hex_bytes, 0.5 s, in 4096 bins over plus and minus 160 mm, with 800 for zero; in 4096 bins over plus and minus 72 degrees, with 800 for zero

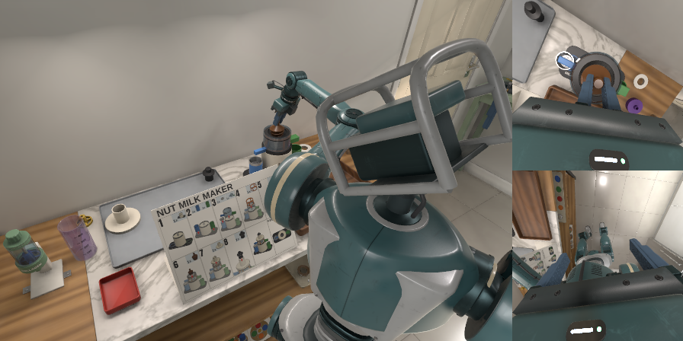R 531 315 528, 0 100 0, 75 0 -66, 110. L 90 612 1109, -26 93 25, 69 0 72, 17. Base. Camera 1734, 0 62 79, 100 0 0

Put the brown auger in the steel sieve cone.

8008008008008008000007D481C86E800800800E68800800800
